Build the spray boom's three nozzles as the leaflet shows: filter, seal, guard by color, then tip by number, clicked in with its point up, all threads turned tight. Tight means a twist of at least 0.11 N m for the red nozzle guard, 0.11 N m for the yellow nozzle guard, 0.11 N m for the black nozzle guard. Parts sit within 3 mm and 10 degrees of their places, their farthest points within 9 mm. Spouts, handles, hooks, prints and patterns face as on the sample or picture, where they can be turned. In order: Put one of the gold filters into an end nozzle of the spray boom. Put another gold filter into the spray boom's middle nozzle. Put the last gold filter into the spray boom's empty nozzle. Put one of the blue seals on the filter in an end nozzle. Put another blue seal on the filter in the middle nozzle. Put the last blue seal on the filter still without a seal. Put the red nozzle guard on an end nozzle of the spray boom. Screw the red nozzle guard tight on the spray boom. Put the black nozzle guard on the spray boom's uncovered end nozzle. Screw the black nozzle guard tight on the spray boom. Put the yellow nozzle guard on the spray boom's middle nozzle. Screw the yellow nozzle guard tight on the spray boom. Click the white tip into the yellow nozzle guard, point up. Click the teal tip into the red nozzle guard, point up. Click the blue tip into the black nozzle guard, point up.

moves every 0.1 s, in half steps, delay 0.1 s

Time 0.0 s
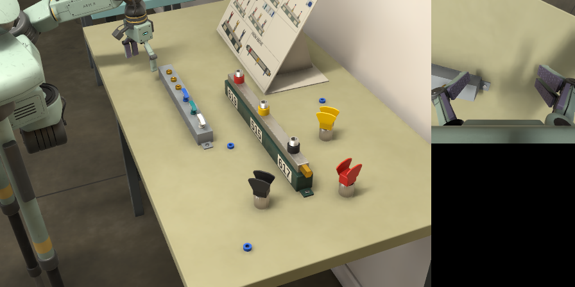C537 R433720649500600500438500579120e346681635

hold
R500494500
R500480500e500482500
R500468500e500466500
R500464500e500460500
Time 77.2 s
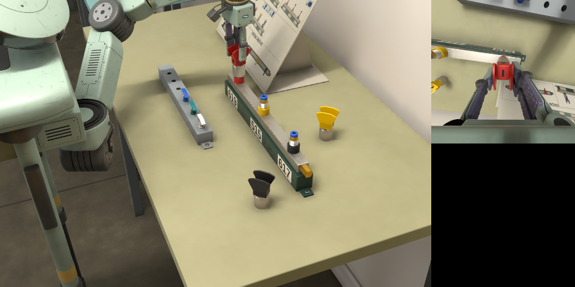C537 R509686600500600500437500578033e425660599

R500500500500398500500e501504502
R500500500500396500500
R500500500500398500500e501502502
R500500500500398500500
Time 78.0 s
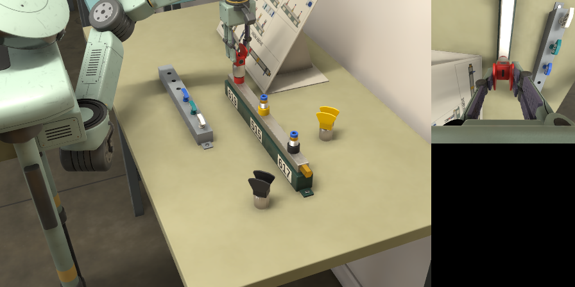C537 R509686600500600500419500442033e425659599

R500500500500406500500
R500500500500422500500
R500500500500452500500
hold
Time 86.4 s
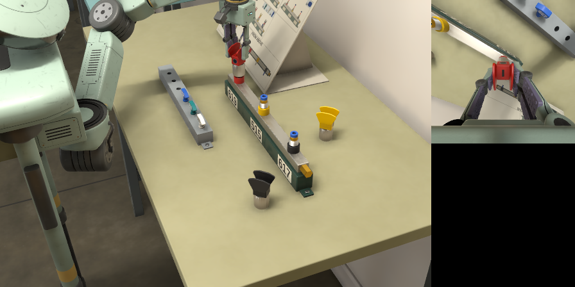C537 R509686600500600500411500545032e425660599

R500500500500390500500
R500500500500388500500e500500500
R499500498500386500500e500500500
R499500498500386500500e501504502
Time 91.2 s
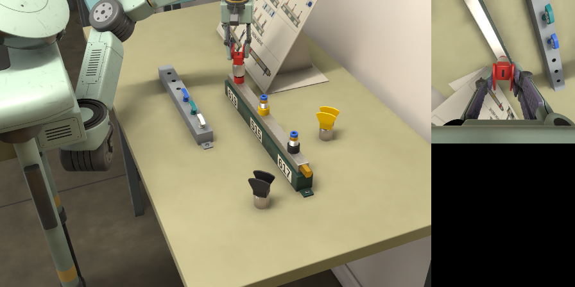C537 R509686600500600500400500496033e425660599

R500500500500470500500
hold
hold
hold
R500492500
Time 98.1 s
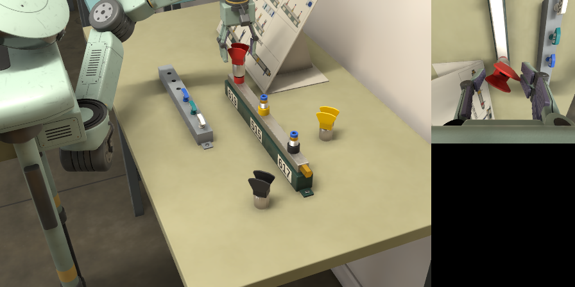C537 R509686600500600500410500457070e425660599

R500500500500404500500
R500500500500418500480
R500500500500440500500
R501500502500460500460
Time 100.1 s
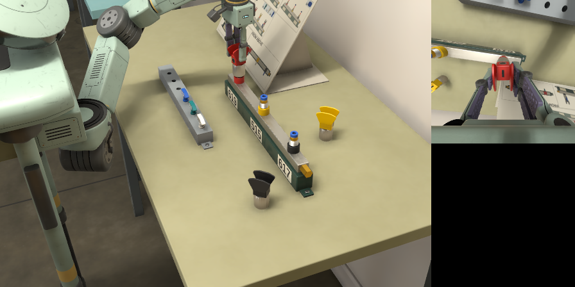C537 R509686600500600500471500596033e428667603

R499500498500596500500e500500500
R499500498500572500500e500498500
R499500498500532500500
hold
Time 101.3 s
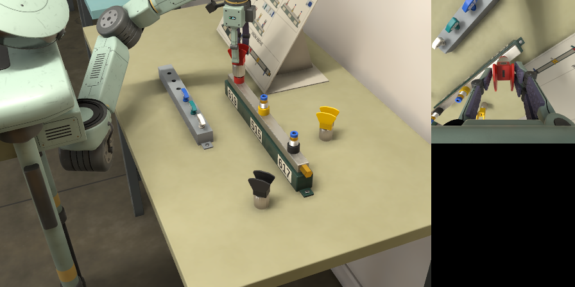C537 R509687600500600500528500596049e428666603

R500500500500422500500e489476487
R500500500500404500500
R500500500500392500500e484466483
R500500500500394500500e492480490
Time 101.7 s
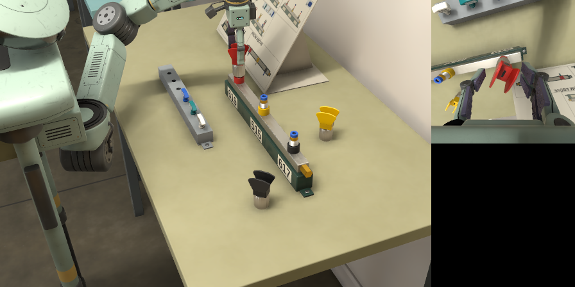C537 R509687600500600500477500597070e426663601

R500500500500396500500
R500500500500394500500e501506502
R500498500500392500500
R501500502500394500500e501506504
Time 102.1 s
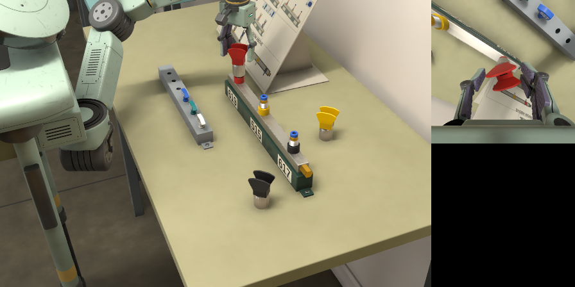C537 R509687600500600500410500543070e425660599

R500500500500394500500
R500500500500392500500e499504503
R500500500500392500500e500502500
R500500500500394500500e501504502
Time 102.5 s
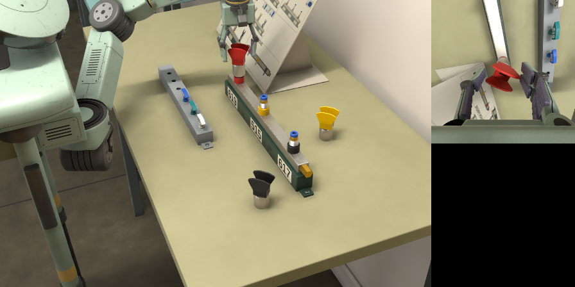C537 R509686600500600500406500466070e425660599

R500500500500400500500
R500500500500408500480
R500500500500430500500
R500500500500448500460
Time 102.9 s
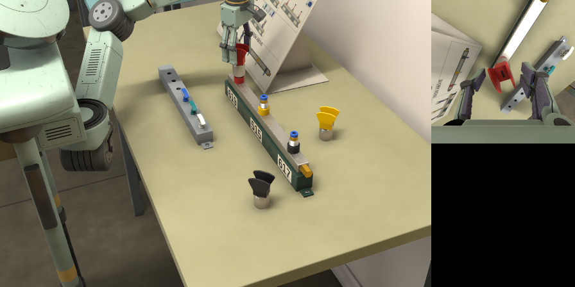C537 R509687600500600500450500413068e424658598

R500500500500470500462
R500500500500492500500
R500500500500532500500
R500500500500568500500
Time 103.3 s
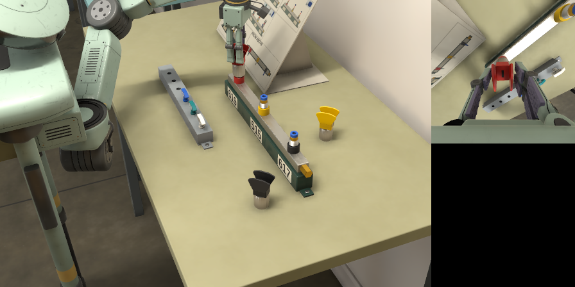C537 R509686600500600500464500407036e424658598

R500500500500596500500
R500500500500608500500e514532518
R500500500500610500491
R499500498500610500500e513526512
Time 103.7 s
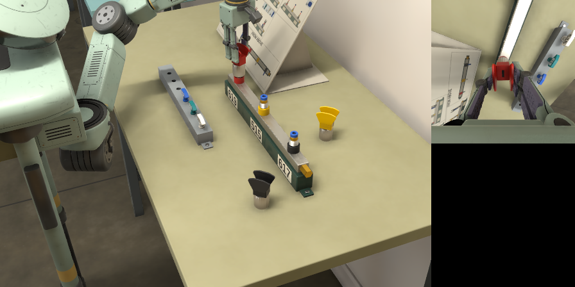C537 R509687600500600500412500452033e427665602

R500500500500614500500e507516508
R500500500500612500500e503506503
R500500500500614500500e500502500
R500500500500612500500e500500500
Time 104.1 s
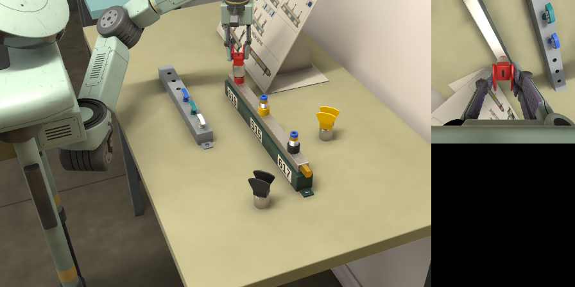C537 R509687600500600500406500533033e428667603

R500500500500614500500e500500500
R500500500500612500500e500500500
R499500498500612500500e500500500
R499500498500610500500e500498500
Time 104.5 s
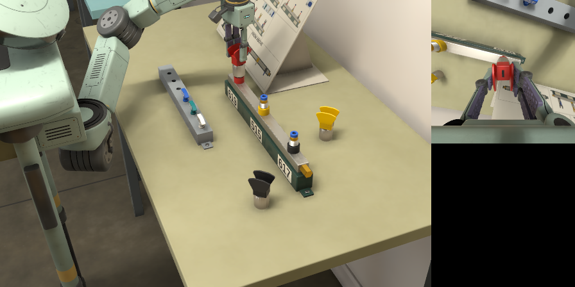C537 R509687600500600500461500592033e428667603

R499500498500604500500e500500500
R499500498500586500500e500500500
R499500498500552500500
hold
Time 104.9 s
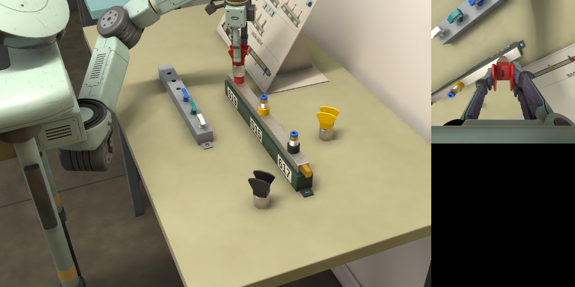C537 R509687600500600500524500597033e428667603

hold
hold
R499500498500500500510
hold
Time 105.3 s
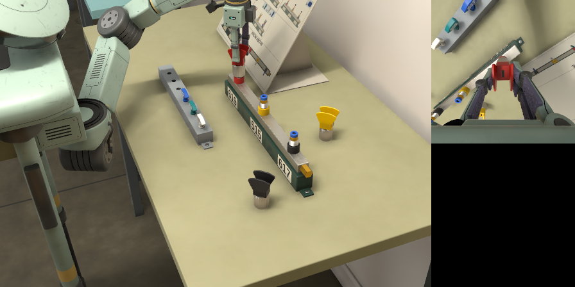C537 R509687600500600500532500595033e429667603

hold
hold
R501500502500484500526
R501500502500460500500e493486494
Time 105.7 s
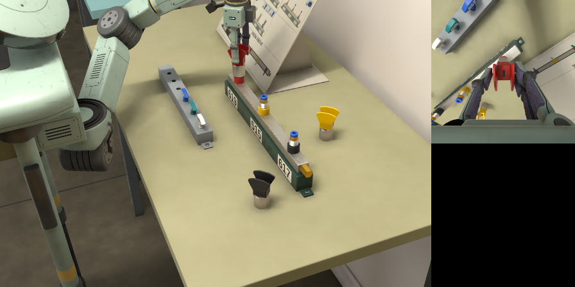C537 R508687600500600500531500595044e428667603

R500500500500432500500
R499500498500410500500e486472486
R500500500500396500500
R500498500500394500500
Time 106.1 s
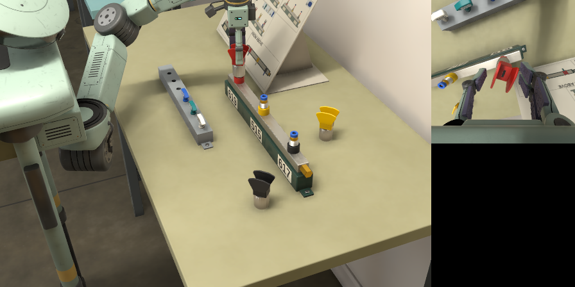C537 R509687600500600500478500597069e426662600

R500500500500392500500e494486491
R500500500500394500500
R501500502500394500500e498500501
R500498500500392500500e501506504
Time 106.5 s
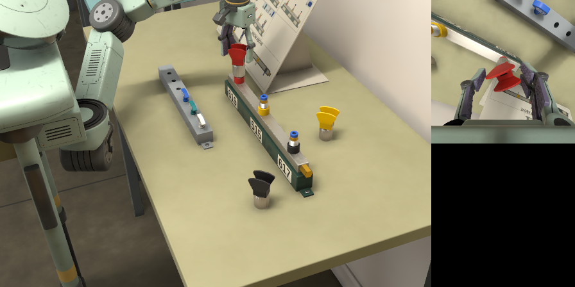C537 R509687600500600500414500552069e425660599

R500502500500394500500e499506503
R500500500500394500500e497500499
R500500500500394500500e498500501
R500500500500394500500e498500501
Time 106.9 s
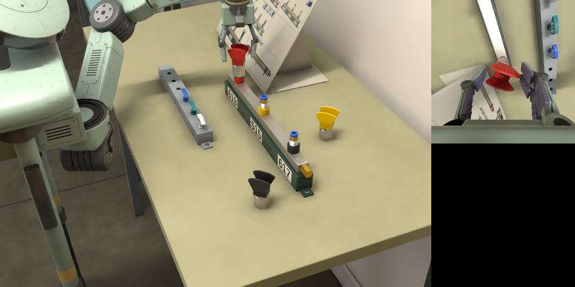C537 R509687600500600500401500485069e425660599

R500500500500396500500e500500500
R500500500500402500500
R500500500500418500481
R500500500500440500500
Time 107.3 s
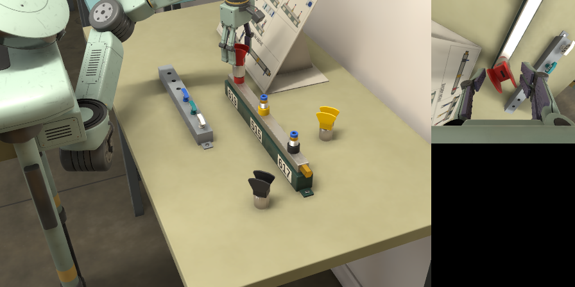C537 R509687600500600500445500416069e424658598

R500500500500462500460
R500500500500480500463
R500500500500510500500
R500500500500550500500
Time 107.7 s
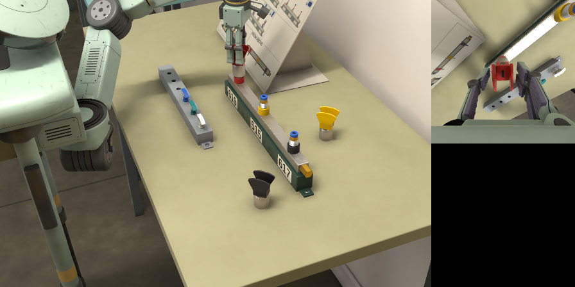C537 R509687600500600500467500406044e424657598

R500500500500582500500
R500500500500600500500e511530517
R500500500500606500500
R500500500500610500492
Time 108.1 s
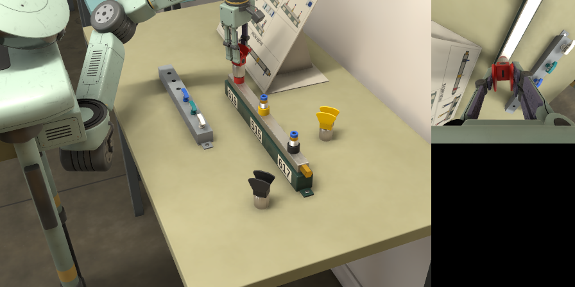C537 R509687600500600500425500434033e426662600

R500500500500610500500e513526512
R500500500500610500500e506510504
R500500500500608500500e501502502
R500500500500608500500e500500500
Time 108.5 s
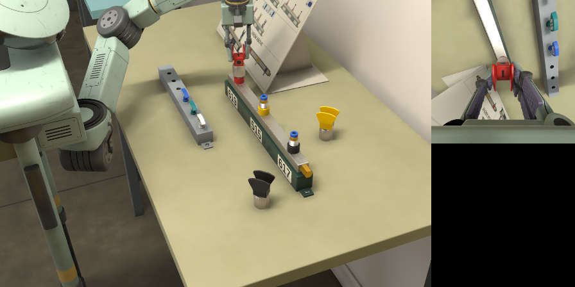C537 R509687600500600500402500519033e428667603

R500500500500606500500e500498500
R500500500500600500500e500500500
R500500500500582500500e500500500
R500500500500560500500e500500500
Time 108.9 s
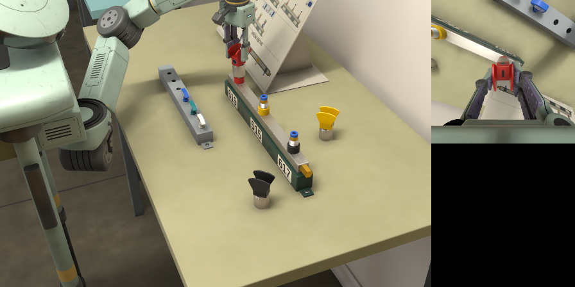C537 R509687600500600500435500576033e428667603

R500500500500540500500
R499500498500528500500e500500500
R501500497500520500500
R500500500500516500500
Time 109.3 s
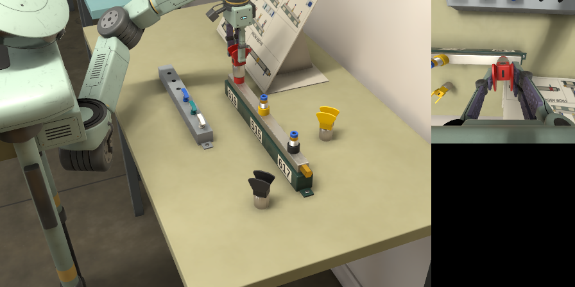C537 R509687600500600500464500593033e428667603

R500500500500510500500
hold
hold
R501500497500508500500e499494496
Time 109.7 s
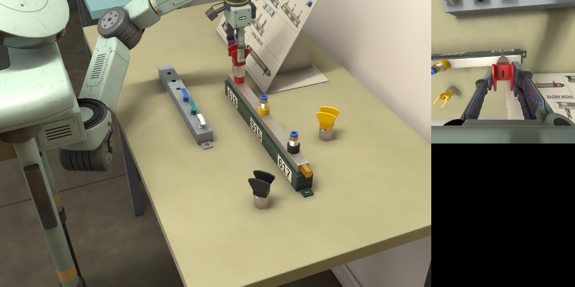C537 R509687600500600500471500596033e429668603

R501500497500514500500e497494497
hold
hold
hold
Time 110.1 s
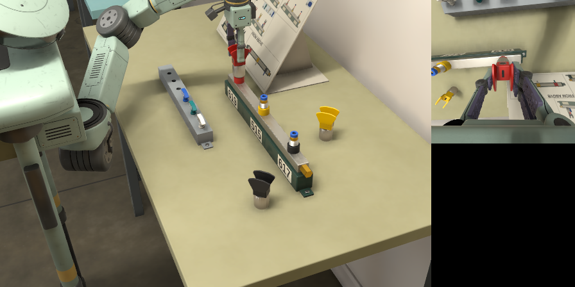C537 R509687600500600500473500596033e428667603

R500500500500510500513
hold
R499500498500510500500
R500500500
hold
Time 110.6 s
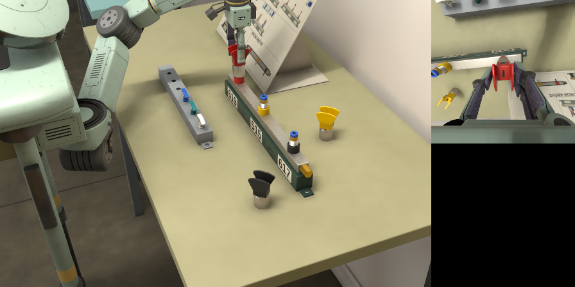C537 R509687600500600500476500597044e428667603

hold
R500494500
R500480500e500482489
R500466500e501466480
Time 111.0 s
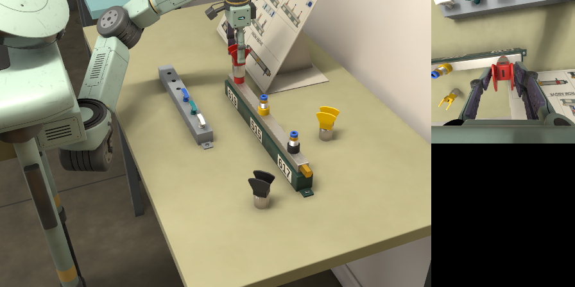C537 R509687600500600500478500597046e428667603

R500454500e500456474
R499456498e502458473
R500466500e502468478
R500480500e501482487
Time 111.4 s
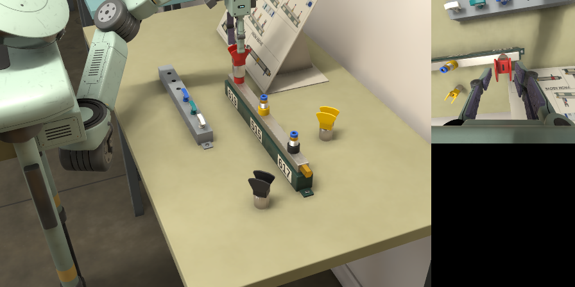C537 R509677600500600500478500597046e429657597

hold
hold
hold
B500498500
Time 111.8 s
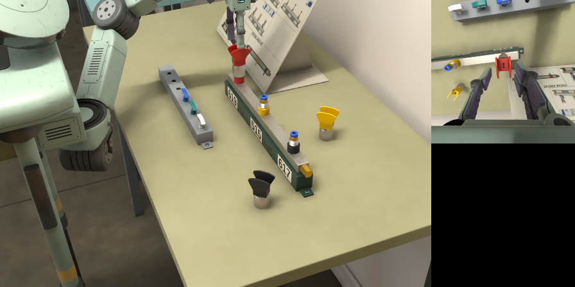C537 R509675600500600500478500597046e429656596

B500493500
B500485500
B500477500
B501471500
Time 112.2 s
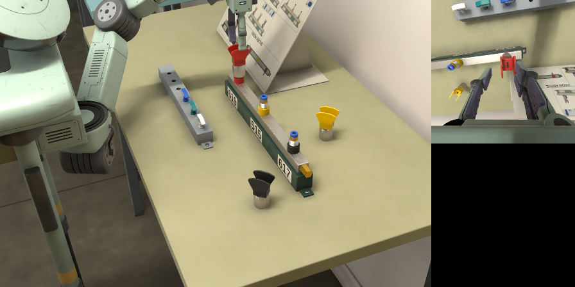C537 R510675596500600500478500597046e430657593

B501466500
B501463500
B500460500
B500461500
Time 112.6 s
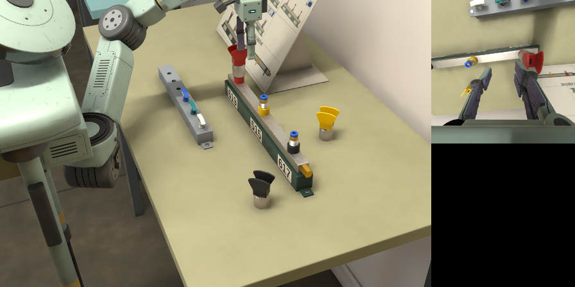C537 R516675582500600500478500597046e435657581

B500464499
B501468499
B501473500
B501480500
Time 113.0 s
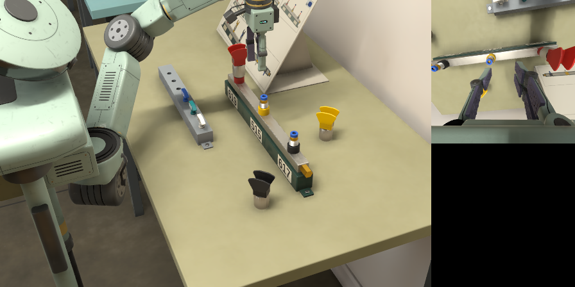C537 R522675568500600500478500598046e441657566

B500487500
hold
hold
hold
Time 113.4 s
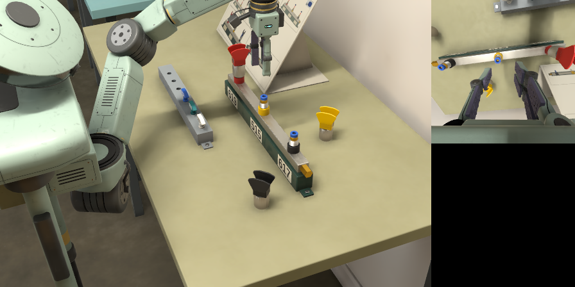C537 R523675564500600500478500597046e443657560

hold
hold
R498504484500500500508
R497512465500502500500
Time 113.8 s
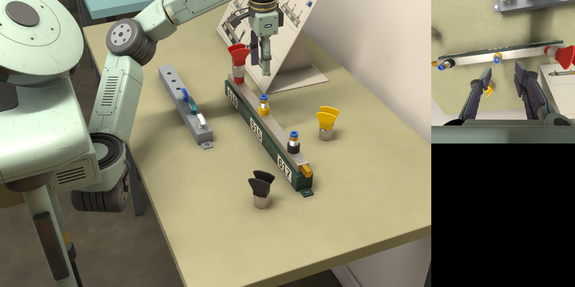C537 R523676563500600500478500597047e443657560

R496518437500508500500
R495524416500516500500e490500502
R494530397500526500500e494500502
R491532392498534501500e503504503
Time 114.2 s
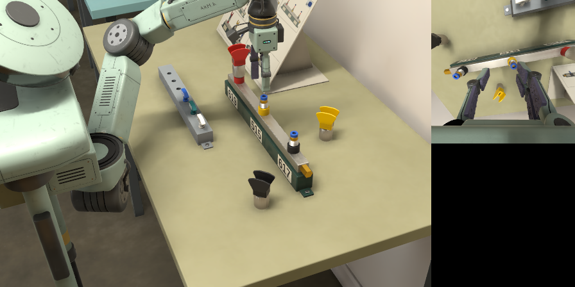C537 R522681546500600501489499599054e441657561

R492532387498540501500
R492534389498540501500e539532512
R494534386498540501500e552536512
R494534388498540501500e550522502
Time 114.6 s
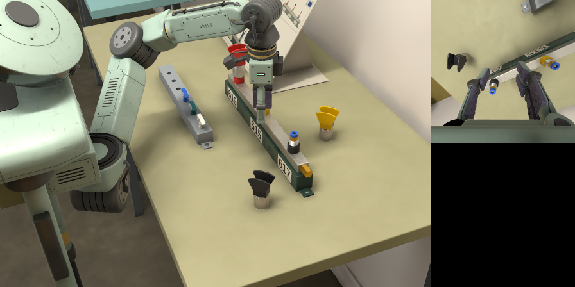C537 R520688522500600501518499598054e448662563

R492534389498538501500e548508490
R493534395498532501500e548504485
R493530408498524501500e543500483
R494528421498514501500e549510487
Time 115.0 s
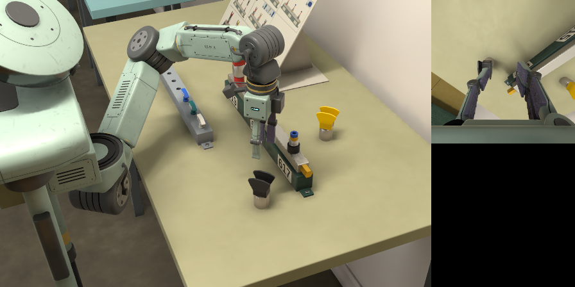C537 R519695500500600500541500591054e458662560

R497522443500506500500e549524493
R499516466e533522497
R500508485
hold
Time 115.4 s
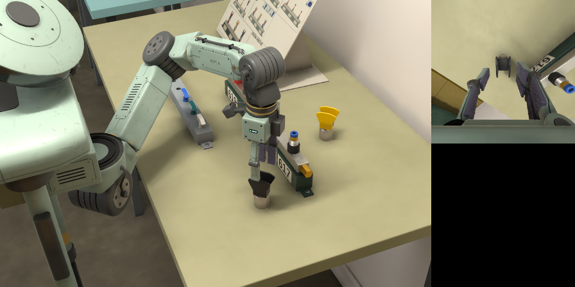C537 R518699491500600501543499590054e465665558

R500500500
hold
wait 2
R501516502
R501532504
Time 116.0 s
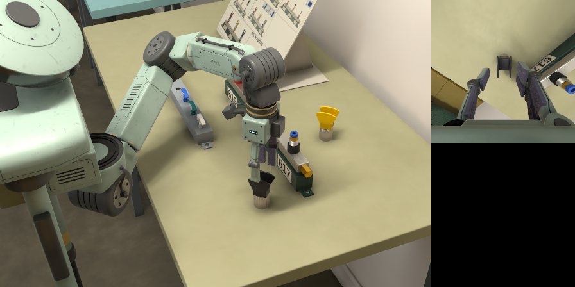C537 R518699491500600500543500590054e465666558

R501544502
R500548500
R498538501
R500526500e494504507
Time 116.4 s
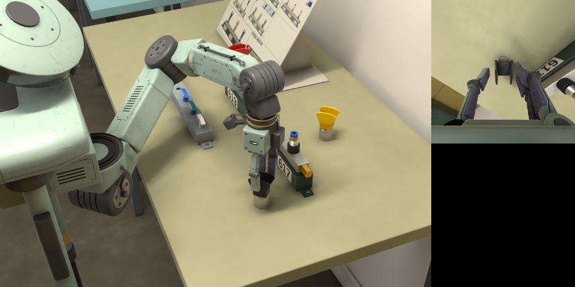C537 R518708491500600501543500590054e466671561

R500512500e495500504
hold
hold
R500500500500498500473
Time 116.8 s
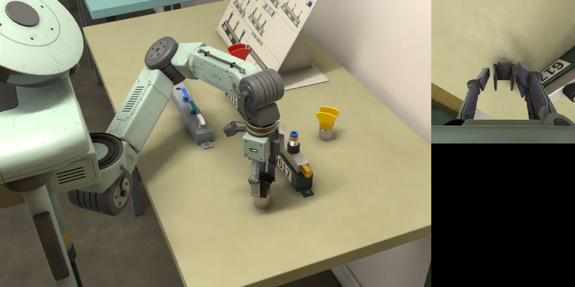C537 R518711491500600500543500590054e465671561

hold
hold
hold
hold
